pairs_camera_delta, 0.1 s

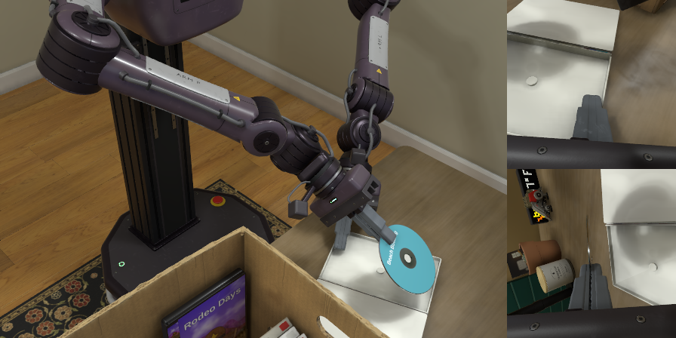R 215 110 981, 72 69 7, -51 46 73, 0. L 159 136 1106, -20 95 -23, -97 -16 19, 0. Camera 828, 0 -77 -64

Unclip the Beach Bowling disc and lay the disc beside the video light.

R: position x=-1 y=-1 z=-7 grip=-1 | L: position x=-5 y=+5 z=+4 rotation rx=+0.8 ry=+0.1 rz=+0.2
